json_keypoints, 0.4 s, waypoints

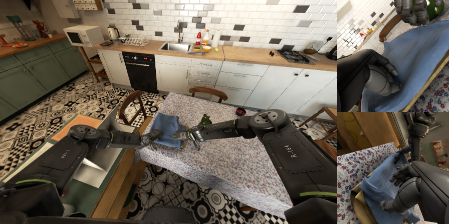R 530 -55 55, 34 -3 -94, 9 100 0, 44, tips 13 12 104, 18 68 105, 3 68 105, -11 68 102, -23 69 91. L 565 84 15, 27 -16 -95, -81 49 -31, 13, tips 13 -26 104, 18 -52 105, 3 -52 105, -11 -53 102, -23 -54 92. Base. Head 3 46. Camera 135 5 728, 69 4 -72, 5 -100 0
{"right": {"points": [488.3, -51.8, 168.0, 526.9, -86.7, 55.2, 532.4, -23.2, 55.4], "thumb": [12.8, 11.6, 104.5], "index": [17.7, 68.1, 105.4], "middle": [3.1, 67.7, 105.0], "ring": [-10.5, 68.4, 101.8], "little": [-23.5, 69.3, 91.4]}, "left": {"points": [532.7, 103.2, 129.5, 551.5, 92.1, 10.3, 578.1, 75.9, 20.5], "thumb": [12.8, -26.5, 104.5], "index": [17.6, -52.0, 105.3], "middle": [3.4, -51.8, 104.9], "ring": [-10.6, -52.5, 102.2], "little": [-23.1, -54.4, 91.7]}, "base": [0.0, 0.0, 0.000], "head": [0.052, 0.801]}

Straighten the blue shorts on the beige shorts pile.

{"right": {"points": [489.2, -51.6, 164.2, 527.2, -86.2, 51.1, 532.7, -22.5, 51.6], "thumb": [12.9, 11.2, 104.4], "index": [17.8, 68.0, 105.4], "middle": [3.1, 67.9, 105.0], "ring": [-10.6, 68.2, 101.8]}, "left": {"points": [532.5, 103.3, 128.3, 549.6, 93.2, 8.5, 579.5, 75.0, 20.0], "thumb": [11.7, -22.4, 104.5], "index": [17.5, -52.2, 105.4], "middle": [3.4, -51.9, 104.9], "ring": [-10.6, -53.1, 102.2], "little": [-23.2, -54.3, 91.7]}}
